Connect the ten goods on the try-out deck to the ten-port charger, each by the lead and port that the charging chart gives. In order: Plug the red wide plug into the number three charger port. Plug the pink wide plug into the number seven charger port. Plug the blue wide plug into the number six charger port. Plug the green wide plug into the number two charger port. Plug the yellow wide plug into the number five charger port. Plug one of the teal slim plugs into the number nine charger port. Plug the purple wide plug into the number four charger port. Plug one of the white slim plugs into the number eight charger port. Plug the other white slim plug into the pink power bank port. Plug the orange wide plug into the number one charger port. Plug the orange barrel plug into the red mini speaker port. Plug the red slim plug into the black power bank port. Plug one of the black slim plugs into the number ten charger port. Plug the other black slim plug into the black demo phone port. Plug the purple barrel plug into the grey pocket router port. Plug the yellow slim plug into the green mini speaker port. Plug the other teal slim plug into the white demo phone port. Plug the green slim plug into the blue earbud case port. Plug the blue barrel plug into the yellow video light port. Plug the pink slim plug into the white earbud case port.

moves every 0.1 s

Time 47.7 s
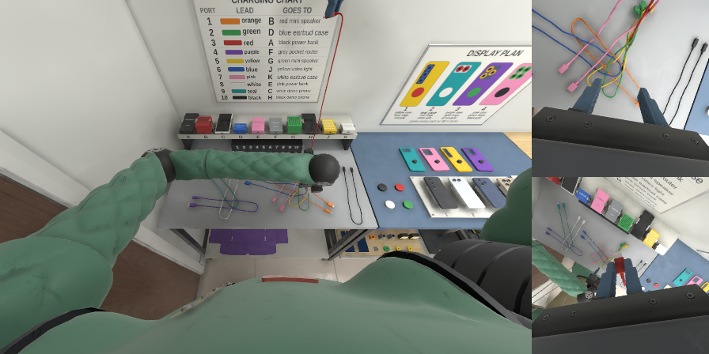C555 R542539410488599512570500571015e650514336 L542654350504592540600495503060e415614339 E491554

L494510506513503508500e508464520
L497503501
hold
hold
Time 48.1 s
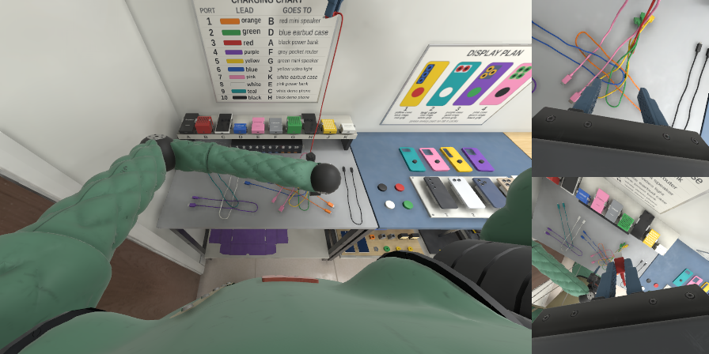C555 R542539410488599512570500571015e650514336 L540656351500588547600499501060e416605344 E491554

hold
hold
hold
hold
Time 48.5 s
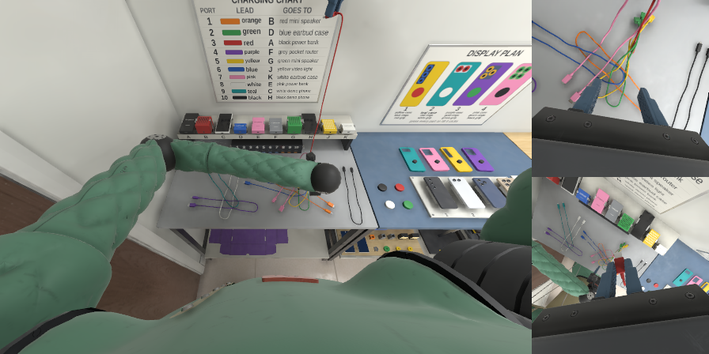C555 R542539410488599512570500571015e650514336 L541656351500589546600499501060e417605344 E491554

hold
hold
hold
hold
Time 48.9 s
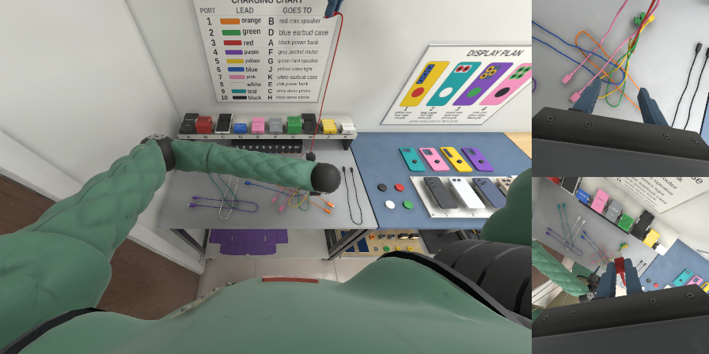C555 R542539410488599512570500571015e650514336 L541656351500589546600499501060e417605344 E491554

hold
hold
hold
hold
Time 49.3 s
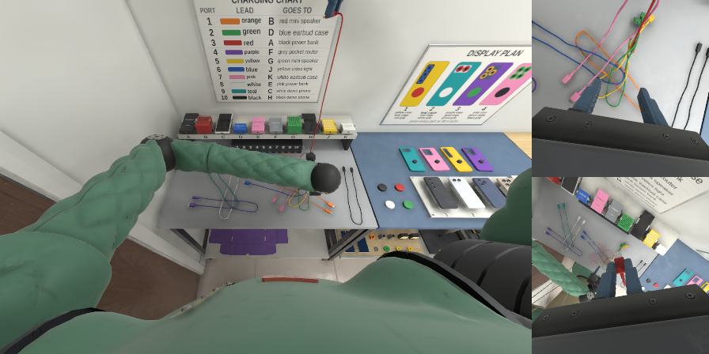C555 R542539410488599512570500571015e650514336 L541656351500589546600499501060e417605344 E491554

hold
hold
hold
hold
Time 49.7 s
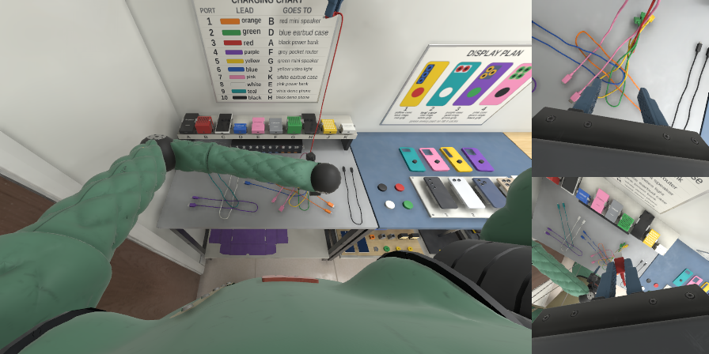C555 R542539410488599512570500571015e650514336 L541656351500589546600499501060e417605344 E491554

hold
hold
hold
hold
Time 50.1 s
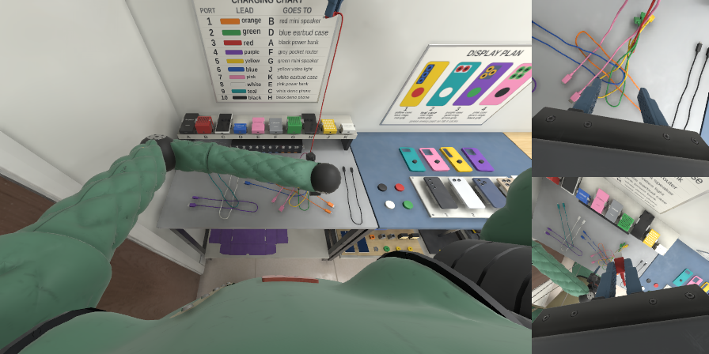C555 R542539410488599512570500571015e650514336 L541656351500589546600499501060e417605344 E491554

hold
hold
hold
hold
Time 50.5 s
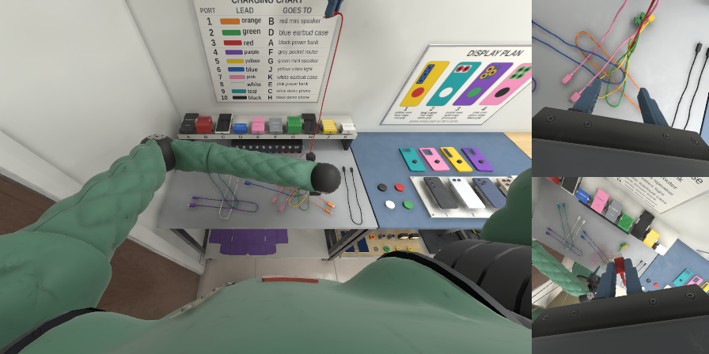C555 R542539410488599512570500571015e650514336 L541656351500589546600499501060e417605344 E491554

hold
hold
hold
hold
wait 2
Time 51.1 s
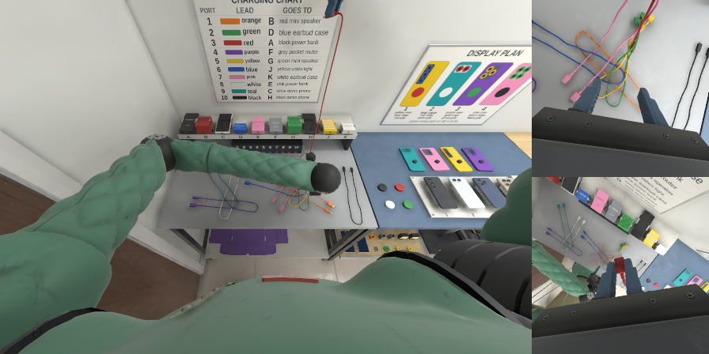C555 R542539410488599512570500571015e650514336 L541656351500589546600499501060e417605344 E491554

hold
hold
hold
hold
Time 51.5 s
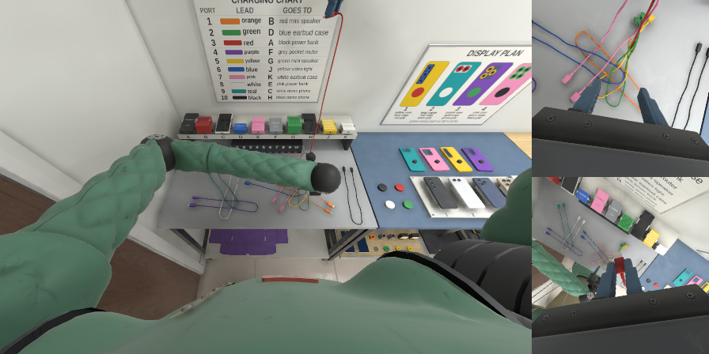C555 R542539410488599512570500571015e650514336 L541656351500589546600499501060e417605344 E491554

hold
hold
hold
hold
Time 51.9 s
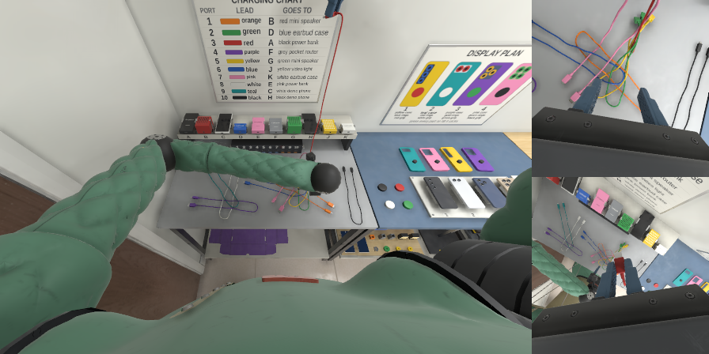C555 R542539410488599512570500571015e650514336 L541656351500589546600499501060e417605344 E491554

hold
hold
hold
hold
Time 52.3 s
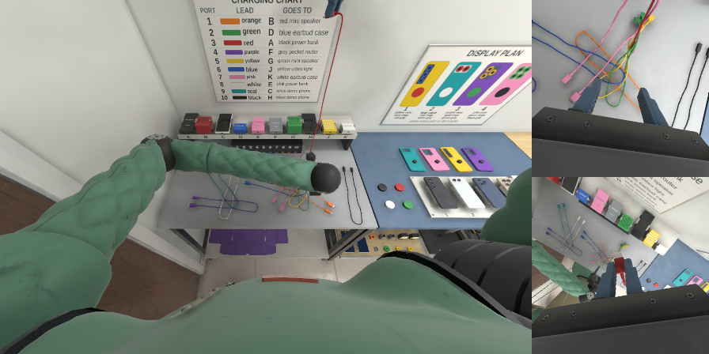C555 R542539410488599512570500571015e650514336 L541656351500589546600499501060e417605344 E491554

hold
hold
hold
hold
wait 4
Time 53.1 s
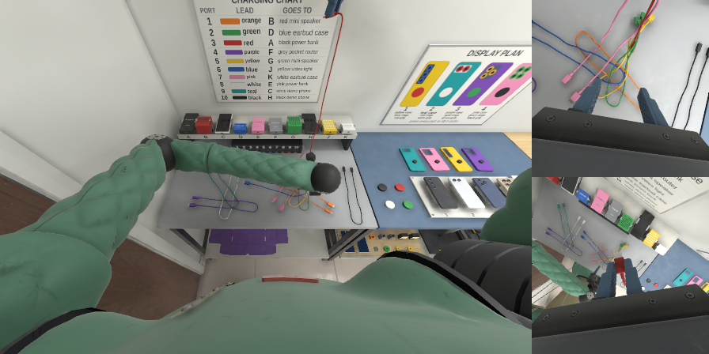C555 R542539410488599512570500571015e650514336 L541656351500589546600499501060e417605344 E491554

hold
hold
hold
hold
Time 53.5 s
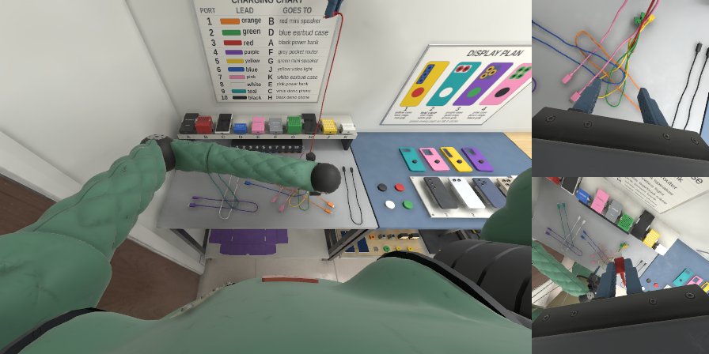C555 R542539410488599512570500571015e650514336 L541656351500589546600499501060e417605344 E491554

hold
hold
hold
hold
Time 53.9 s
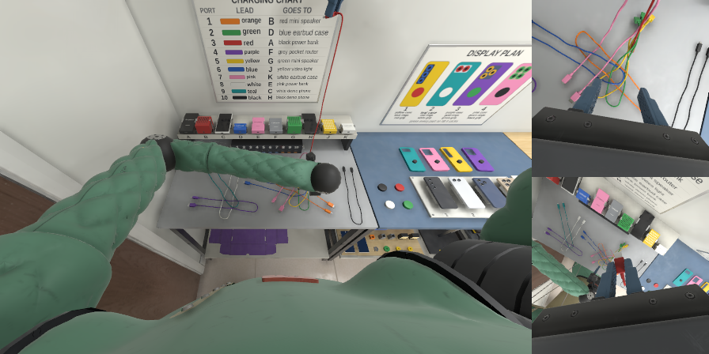C555 R542539410488599512570500571015e650514336 L541656351500589546600499501060e417605344 E491554

hold
hold
hold
hold
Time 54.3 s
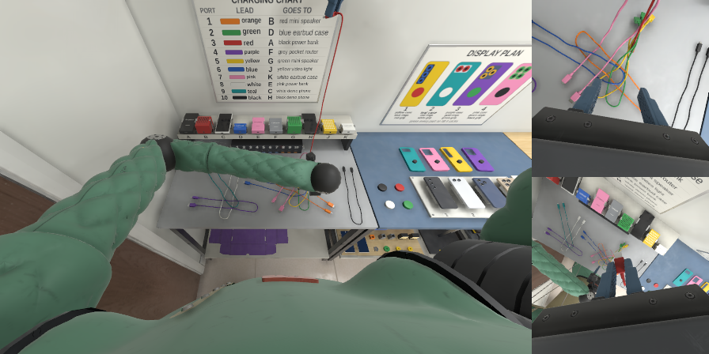C555 R542539410488599512570500571015e650514336 L541656351500589546600499501060e417605344 E491554

hold
hold
hold
hold
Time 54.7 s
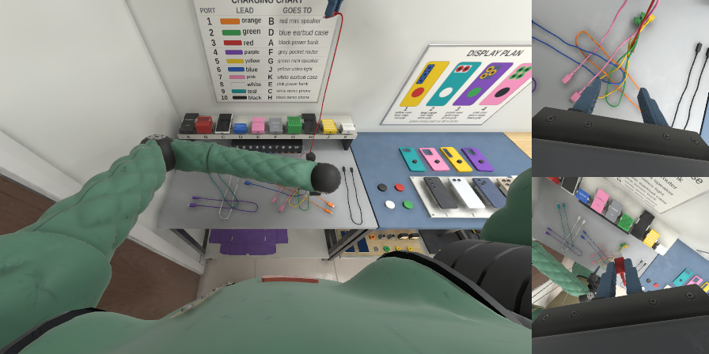C555 R542539410488599512570500571015e650514336 L541656351500589546600499501060e417605344 E491554

hold
hold
hold
hold
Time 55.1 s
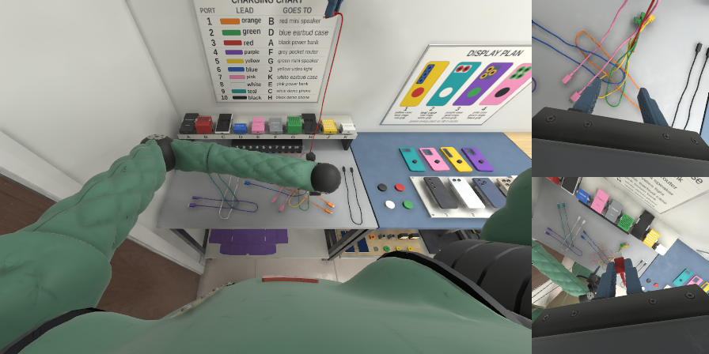C555 R542539410488599512570500571015e650514336 L541656351500589546600499501060e417605344 E491554

hold
hold
hold
hold
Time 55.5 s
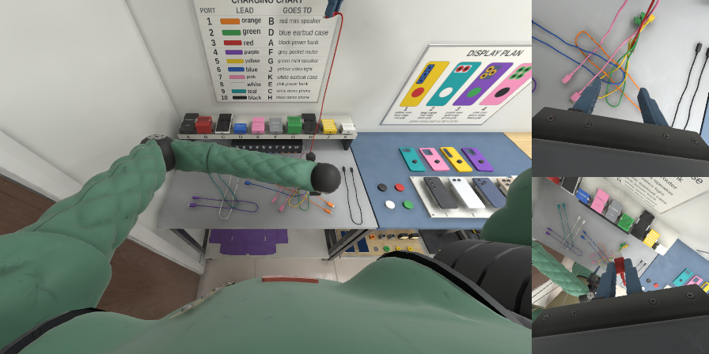C555 R542539410488599512570500571015e650514336 L541656351500589546600499501060e417605344 E491554

hold
hold
hold
hold
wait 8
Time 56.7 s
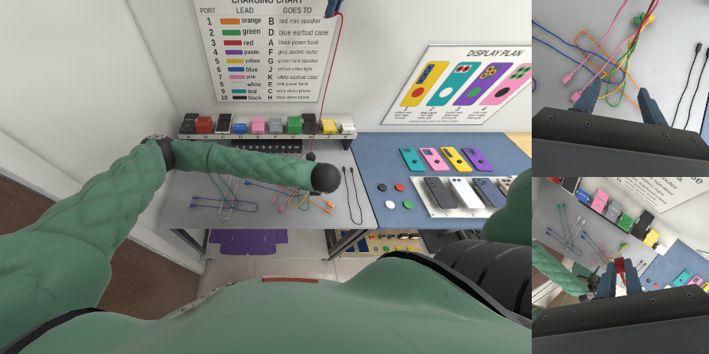C555 R542539410488599512570500571015e650514336 L541656351500589546600499501060e417605344 E491554

hold
hold
hold
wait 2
L500509506501504500482
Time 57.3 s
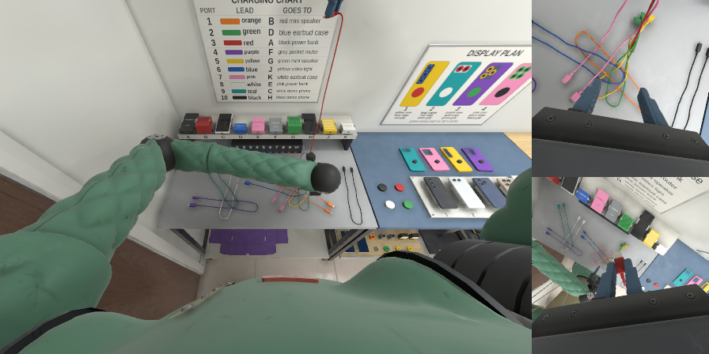C555 R542539410488599512570500571015e650514336 L541656351500589546600499501060e417605344 E491554

L502519514502509500500
L502524519502512500500
L502523519502512500500
L501524517502510500500
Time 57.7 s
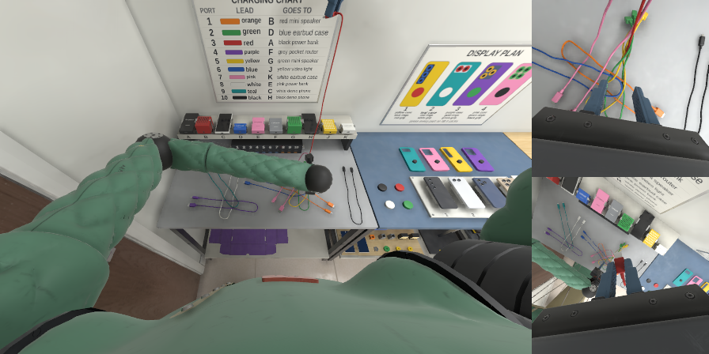C555 R542539411488599512570500571015e650514336 L542666358507587548599500486042e414603344 E491554

L502524515501507499500
L502521513e500510495
L502516510
L501509505
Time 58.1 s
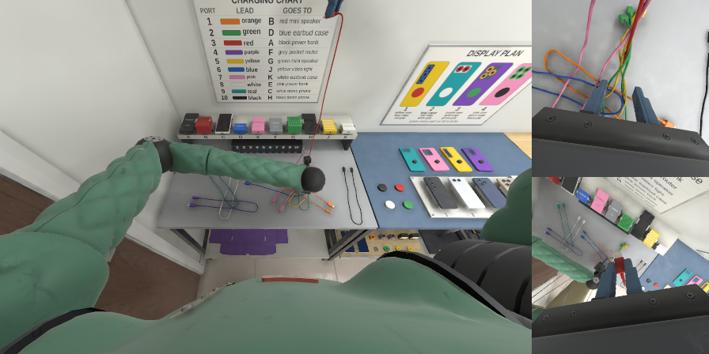C555 R542539410488599512570500571015e650514336 L543676364510587548598500480042e413606343 E491554

hold
L499499499
hold
hold
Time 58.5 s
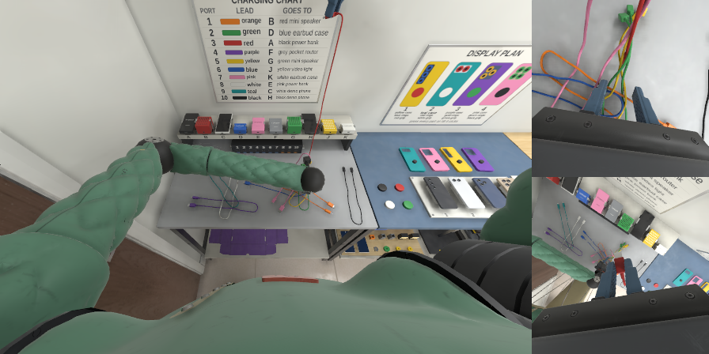C555 R542539410488599512570500571015e650514336 L543677365510587548598499480042e413607343 E491554

hold
hold
hold
hold
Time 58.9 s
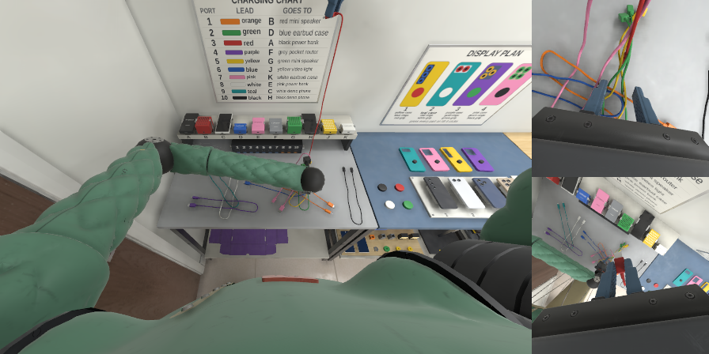C555 R542539410488599512570500571015e650514336 L543677365510587548598499480042e413607343 E491554

hold
hold
L498502500
L497505501501500500495
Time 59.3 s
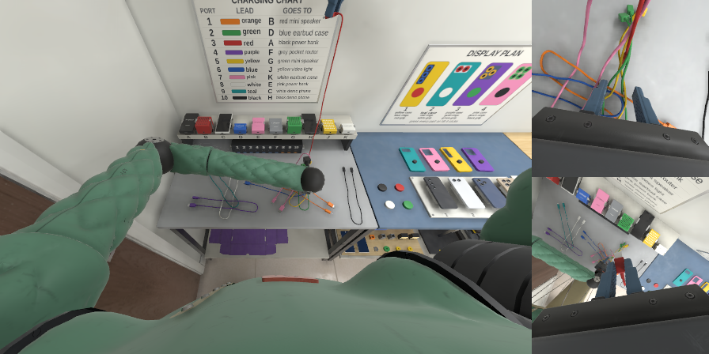C555 R542539410488599512570500571015e650514336 L543677365510587548598499480042e413607343 E491554

hold
L499500499500500500495
hold
L500499499500500500495
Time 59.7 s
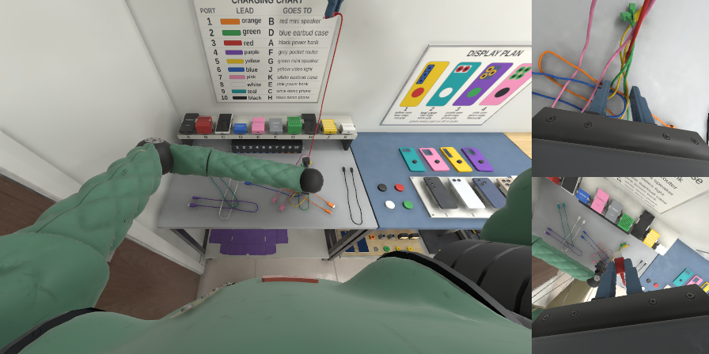C555 R542539410488599512570500571015e650514336 L542678365510587549598500480032e413607342 E491554

hold
L499498498500500500495
L499498498
L499498499500500500495
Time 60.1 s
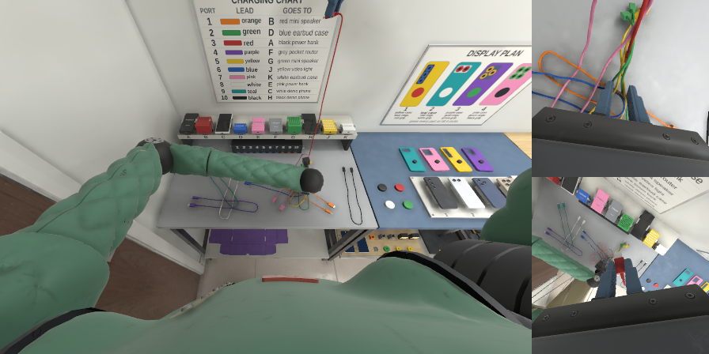C555 R542539410488599512570500571015e650514336 L542678365510587549598500480023e413607342 E491554

hold
L499499499500500500495
hold
L500499499500500500496
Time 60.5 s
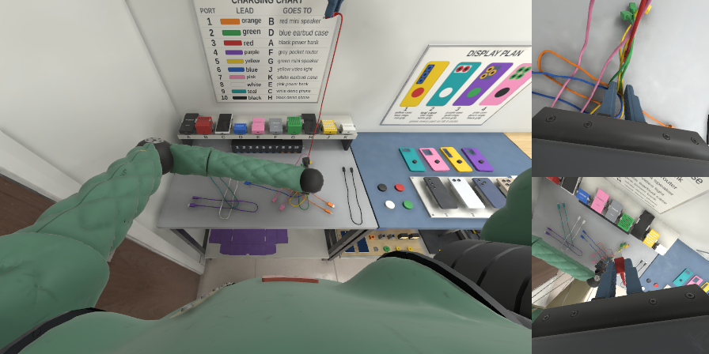C555 R542539410488599512570500571015e650514336 L542678365510587548598500480013e413607342 E491554

L500498499
L499498499500501500497
hold
L499499498500500500497
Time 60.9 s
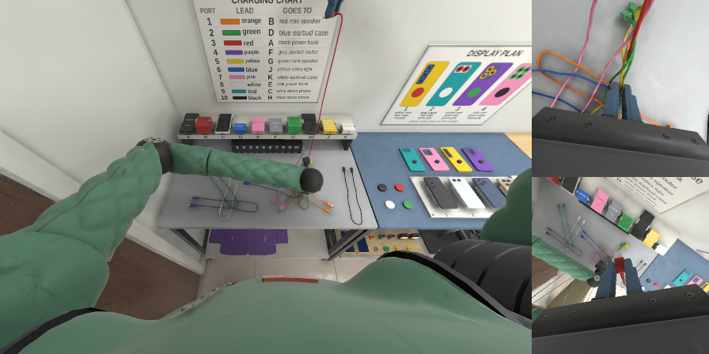C555 R542539410488599512570500571015e650514336 L542678365510587548598500479006e413607342 E491554

hold
hold
hold
hold
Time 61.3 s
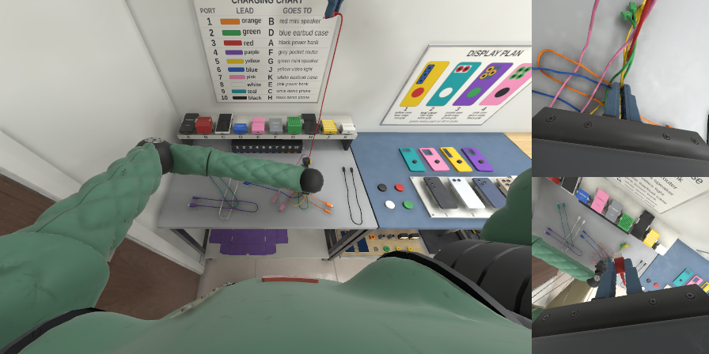C555 R542539410488599512570500571015e650514336 L542678365510587548598500480005e413607342 E491554

L499498499500500500505
hold
hold
hold
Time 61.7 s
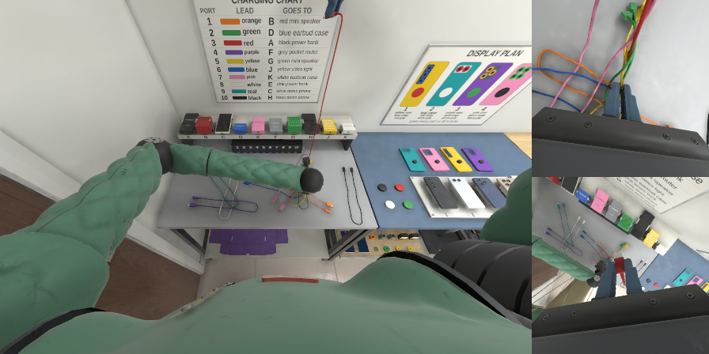C555 R542539410488599512570500571015e650514336 L542678365510587548598500480005e413607342 E491554

R499491502
R499484506
R498482507
R498482507
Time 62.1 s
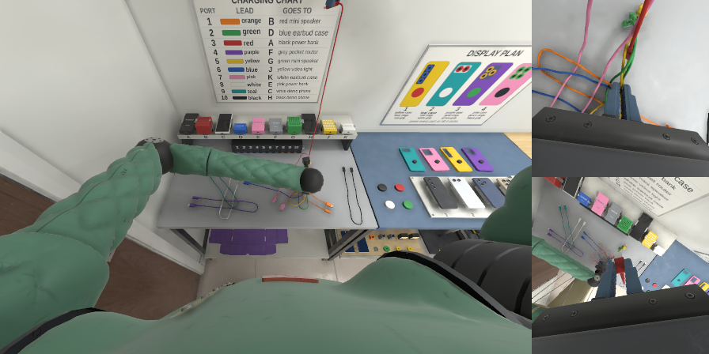C555 R542534413488599511570500571015e648512337 L542678365510587548598500480005e413607342 E491554

R499482507 L500499499
R499482507
R499481507e490492506
R499482506
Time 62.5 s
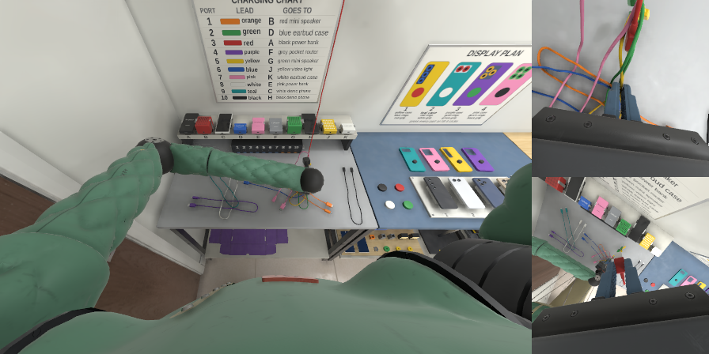C555 R542527417488599511570500571015e646509339 L542678365510587548598500480005e413607342 E491554

R499487503
hold
hold
hold
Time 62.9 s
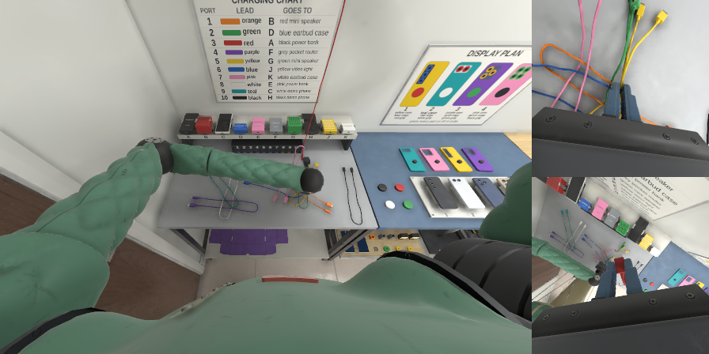C555 R542525418488599512570500571015e645508339 L542678365510587548598500480005e413607342 E491554

hold
hold
hold
hold
